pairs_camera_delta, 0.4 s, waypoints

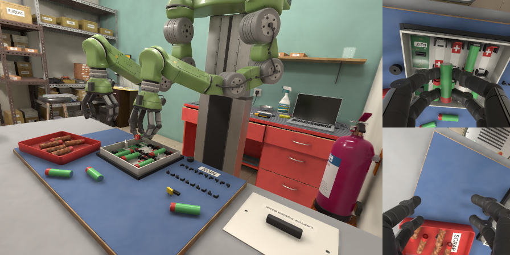R -361 -45 777, -8 96 28, 97 14 -18, 77, tips 18 -46 146, 18 46 147, -18 46 147, -18 -46 147. L -164 27 670, -17 98 14, 85 21 -48, 13, tips 19 14 146, 18 -15 146, -18 -14 145, -18 15 145. Base. Camera 314, 9 -96 -28

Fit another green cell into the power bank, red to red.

R: position x=+0 y=+0 z=+0 rotation rx=+0.0 ry=+0.0 rz=+0.1 grip=-1 thumb thumb_x=+0 thumb_y=+0 thumb_z=+0 index index_x=+0 index_y=+0 index_z=+0 middle middle_x=+0 middle_y=+0 middle_z=+0 ring ring_x=+0 ring_y=+0 ring_z=+0 | L: position x=-5 y=+7 z=+26 rotation rx=-0.6 ry=+4.7 rz=+1.8 grip=-12 thumb thumb_x=+0 thumb_y=-12 thumb_z=-5 index index_x=+0 index_y=+18 index_z=-8 middle middle_x=+0 middle_y=+17 middle_z=-7 ring ring_x=+0 ring_y=-17 ring_z=-7 | base forward=+0 left=+0 turn_left=+0.0
